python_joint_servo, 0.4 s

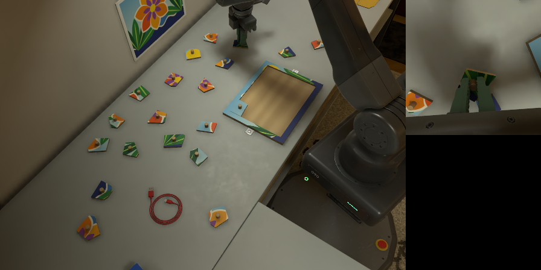R joints 93 57 67 0 56 98, -38 -605 60, 0 0 -100, 20 98 0, 11. Torso joints 468. Base. Camera 653 114 937, -30 -47 -83, -77 63 -8
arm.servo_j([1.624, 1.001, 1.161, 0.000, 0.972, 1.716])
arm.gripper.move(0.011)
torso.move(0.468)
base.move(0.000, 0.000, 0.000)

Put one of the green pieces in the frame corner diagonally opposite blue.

arm.servo_j([1.639, 0.909, 1.325, 0.005, 0.903, 1.253])
arm.gripper.move(0.000)
